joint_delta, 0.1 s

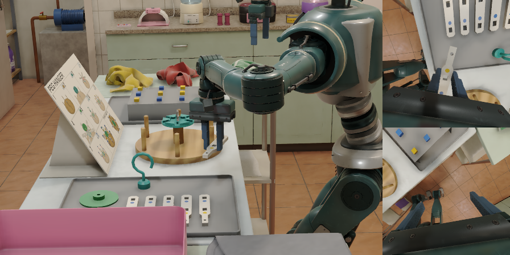R joints -13 127 23 116 -54 80 -145, 364 -313 275, 0 0 -100, 0 -100 0, 110. L joints 90 92 -94 141 -93 88 -37, 267 327 117, -1 1 -100, 100 7 -1, 25. Torso joints 384. Base. Camera -362 1761 697, 41 -85 -32, -90 -43 -3

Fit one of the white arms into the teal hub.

R500499499500500500499500 L544340479467525505545475 B500500500
